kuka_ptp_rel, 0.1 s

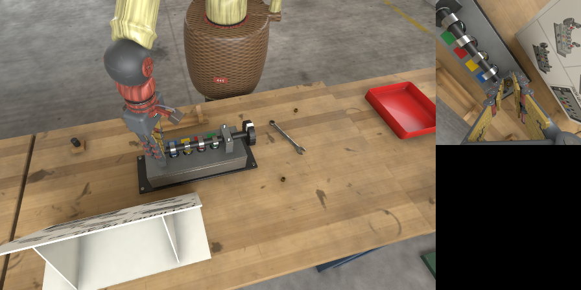R joints 10 27 29 77 0 47 92, 671 -108 147, 1 0 -100, 98 -20 1, 19. Torso joints 255. Base. Camera 1027 107 705, -57 -8 -82, -14 99 -1

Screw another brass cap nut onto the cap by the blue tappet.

PTP_REL {A1 -0.07, A2 0.02, A3 -0.01, A4 -0.03, A5 -0.23, A6 0.06, A7 -12.81}
